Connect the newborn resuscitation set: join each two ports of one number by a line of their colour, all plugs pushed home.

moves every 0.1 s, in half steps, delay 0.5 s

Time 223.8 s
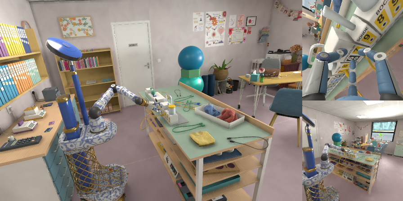C521 R506669626579555527448584484031t500477646i520512647m480512647e392613655

R500462500e500464500
R500464500e500464502
R500468500e502466502
R500478500e505472503
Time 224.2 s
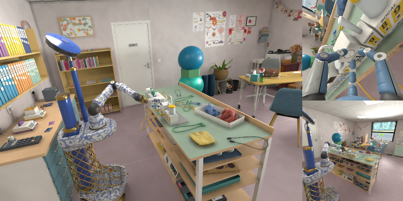C521 R506661626579555527448584484031t500477646i520512647m480512647e392604655

R500490500
hold
hold
hold
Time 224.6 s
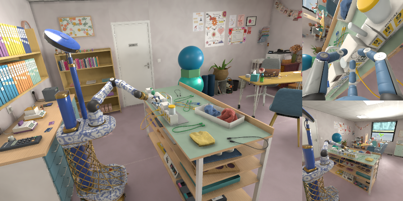C521 R506653626579555527448584484031t500477646i520512647m480512647e392596655

hold
R518490511500496500500i500499500
R539482526498492502500t500501500
R561478541499490504500
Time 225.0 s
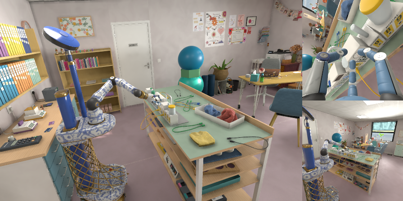C521 R506651626579555527448584484031t500477646i520512647m480512647e393592656

R576474554498488502500
R585470561498486502500e554518471
R587468563500484502500e561524466
R585470559500484502500e564526459
R580474556500486502500
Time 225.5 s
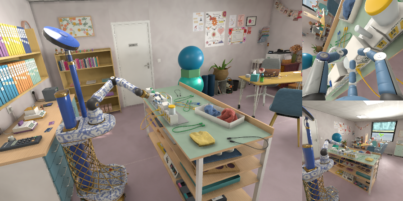C521 R510649629578555529448583482030t500477646i520511647m480512647e395592654

R562480544500490500500
R541484530500492498500
R519490515
hold
